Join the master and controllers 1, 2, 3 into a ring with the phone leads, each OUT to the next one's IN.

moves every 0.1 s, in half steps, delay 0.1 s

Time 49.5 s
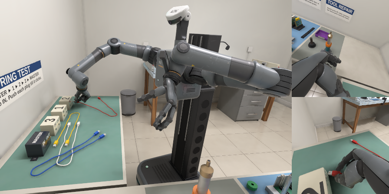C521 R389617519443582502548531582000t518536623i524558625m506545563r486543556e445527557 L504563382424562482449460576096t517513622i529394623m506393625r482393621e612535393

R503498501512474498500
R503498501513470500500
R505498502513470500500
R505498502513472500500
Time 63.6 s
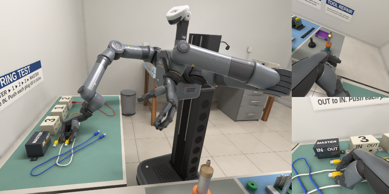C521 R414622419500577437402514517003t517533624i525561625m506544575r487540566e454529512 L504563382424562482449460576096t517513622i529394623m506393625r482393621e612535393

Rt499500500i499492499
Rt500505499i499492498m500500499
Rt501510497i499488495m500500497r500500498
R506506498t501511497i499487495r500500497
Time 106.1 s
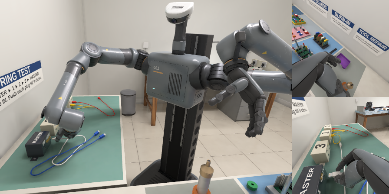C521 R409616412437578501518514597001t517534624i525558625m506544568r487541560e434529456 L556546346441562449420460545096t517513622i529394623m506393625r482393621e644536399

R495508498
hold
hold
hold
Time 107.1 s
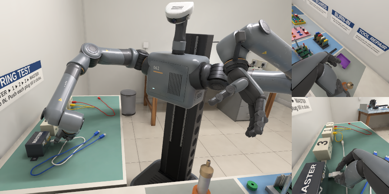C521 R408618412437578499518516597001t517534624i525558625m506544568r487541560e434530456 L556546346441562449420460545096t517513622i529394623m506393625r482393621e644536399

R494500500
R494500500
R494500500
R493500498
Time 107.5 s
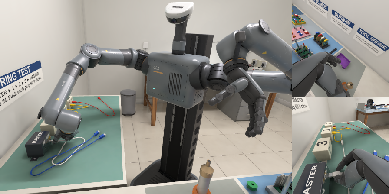C521 R407618412438578500521517596001t517534624i525558625m506544568r487541560e433530457 L556546346441562449420460545096t517513622i529394623m506393625r482393621e644536399

R491500499
R493500498
hold
R496500500 L500500500
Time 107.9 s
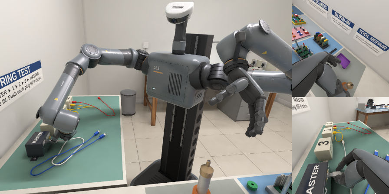C521 R405618412438578500521517596001t517534624i525558625m506544568r487541560e433531457 L556546346441562449420460545096t517513622i529394623m506393625r482393621e644536399

Rt503505499i499494498m500500501
Ri499493498
R498500501498502501500t503509497i499490496m500501500
R499500498496504500500t504520493i498480491m500500499
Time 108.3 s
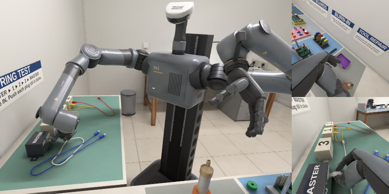C521 R405618412438578500521517596001t517534624i524558625m506544568r487541560e433531457 L556546346441562449420460545096t517513622i529394623m506393625r482393621e644536399

R499500496493508498500t506532485i498469482r500501499
R494500496491512499500t506529487i498472485m500500497r500501498
R494502496489514500500t505521492i498479490r500501497
R492502495487516500500t506518494i499481492m500500497
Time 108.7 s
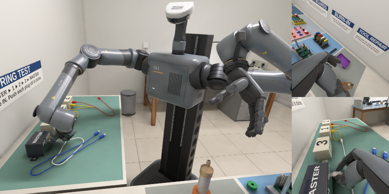C521 R405618411438578500528522594000t515536623i524557624m506544566r487542559e433531457 L556546346441562449420460545096t517513622i529394623m506393625r482393621e644536399

R487502494487516500500t507521491i498478489m500501498r500501498
R480502493487516500500t507525489i498474486
R474504493487514500500t508528487i498470484
R471504492489510500500t509529486i497466480
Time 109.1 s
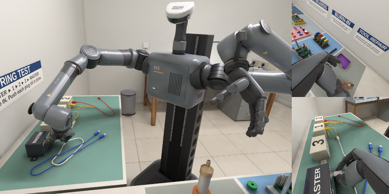C521 R403617410438578501539530587000t514538622i525558625m506545564r486543557e432532459 L556546347440562449420460545096t517513622i529394623m506393625r482393621e644536399

R470504490492508501500t511531485i497463477
R473504491t509530484i497464478
R480506493498498501500t510529485
R490506495506488500500 L497502497
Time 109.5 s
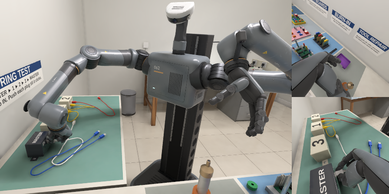C521 R401617410438578501543533584000t510543620i525559625m506545564r486543557e431533460 L556545347440562449420460545096t517513622i529394623m506393625r482393621e644536399

R499506498515478501500t512525487
R503506501518474502500
R505504502517476500500
R504504500t511528485
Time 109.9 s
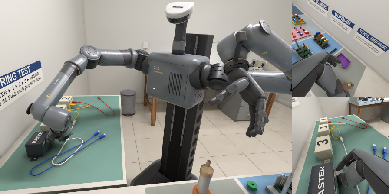C521 R401617410438578500531525592000t511542620i525559625m506545564r486543557e432532458 L556546347441562449420460545096t517513622i529394623m506393625r482393621e644537399

R503504501504494500500
L497500499
L497500499
hold
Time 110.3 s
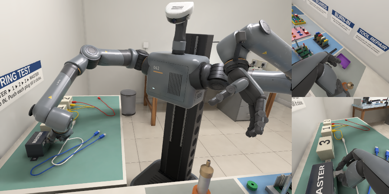C521 R401617410437578500527522594000t511541621i525559625m506545564r486543557e433532457 L556546346441562449420460545096t517513622i529394623m506393625r482393621e644536399

Rt507520491i498475488
R504502500t502505498i500494498
R507498502501500497500t500499500i500501500
R510486503501504497500t500499500i500501500
R514476508502510499500t500499500i500502500
R514472514501520502500t500499500i500502500
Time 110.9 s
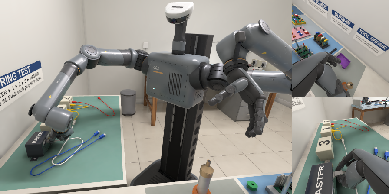C521 R402616411438579501529521593000t511538621i525561625m506545564r486543557e433531458 L555546346441562449420460545096t517513622i529394623m506393625r482393621e644536399

R511474519503530501500t502492501i501506500m500499503r500499502
R509478524502534499500t504487502i501508500m500499507r500499505
R509484531502536499500t505487502m500498507r500499505
R509486535502536499500m500500507r500499505
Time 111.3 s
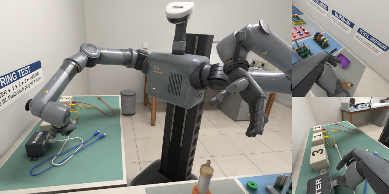C521 R405611415439578514546520586006t512533622i525566625m506544566r487542558e432530459 L556546346441562449420460545096t517513622i529394623m506393625r482393621e644536399

R509488535502536499500i500501500m500500505r500499505e489500517
R507492536502536499500t501498501r500499504e489500517
R504496539502536499500m500500502r500499503e487500522
R502498540503536497500
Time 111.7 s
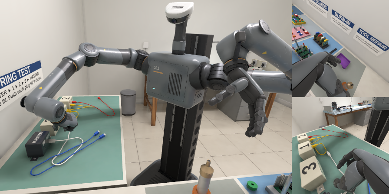C521 R407608423446578531568519570016t516524623i526570625m506544574r487541565e429530463 L556546346441562449420460545096t517513622i529394623m506393625r482393621e644536399

R502500540503536497500
R502502540502536499500
R502504540502536499500
R500506540501536497500
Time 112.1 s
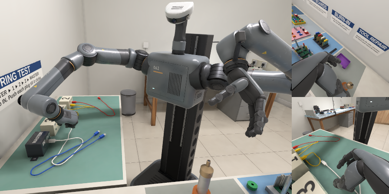C521 R408608433457578546585517549016t516524624i526570625m506544575r487540566e426531469 L556546346441562449420460545096t517513622i529394623m506393625r482393621e644536399

R500508539501536497500
R498512539501536497500
R498512539502536499500
R498516539502536499500
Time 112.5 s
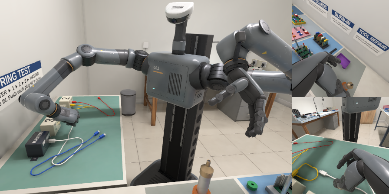C521 R409609442473578557596515524016t516524624i526570625m506544575r487540566e423533478 L556546346441562449420460545096t517513622i529394623m506393625r482393621e644536399

R496518536499536498500
R495520532499532498500
R495520526499526498500
R496520518499516498500
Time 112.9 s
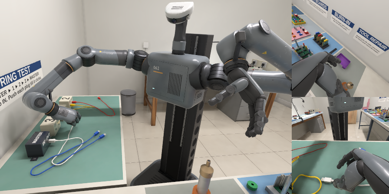C521 R409613450489578562599515499016t516524624i526570625m506544575r487540566e420536486 L556546346441562449420460545096t517513622i529394623m506393625r482393621e644536399

R499518513500510500500
hold
hold
R500500500
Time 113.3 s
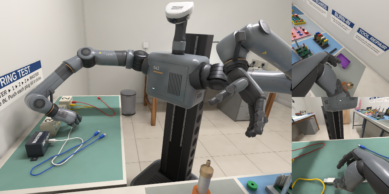C521 R409617452495578563598514490016t516524624i526570625m506544575r487540566e420537489 L556546346441562449420460545096t517513622i529394623m506393625r482393621e644536399

hold
R499504503
R496512512502502499500
R492520518
R492522518500502500500
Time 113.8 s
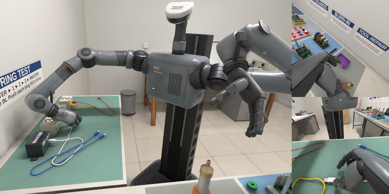C521 R408618454496577563598514489016t516524624i526570625m506544575r487540566e420538489 L556546346441562449420460545096t517513622i529394623m506393625r482393621e644536399

R496520512
R500514506
R501510502
hold
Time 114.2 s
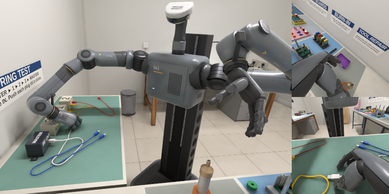C521 R407622456497577563598514488016t516524624i526569625m506544575r487540566e420540490 L556546346441562449420460545096t517513622i529394623m506393625r482393621e644536399

hold
Ri500501500
hold
Rt501505500i500496500
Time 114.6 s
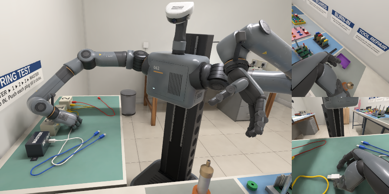C521 R408622456497577563598514488016t516524624i525569625m506544575r487540566e420540489 L556546346441562449420460545096t517513622i529394623m506393625r482393621e644536399

R497506503t501507500
R495506504i499495500
Rt500506500i499494500
Rt499505500i499493500
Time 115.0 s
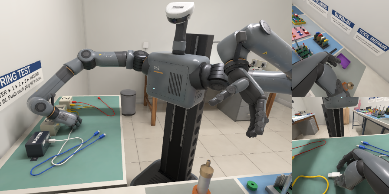C521 R408622456497577563598513488010t517530624i525568626m506544575r487540566e420540490 L556546346441562449420460545096t517513622i529394623m506393625r482393621e644536399

R493508503t499505499i499492499
R491508504t500506500i499490499
Rt500505500i499491499
Rt499499500i500498499
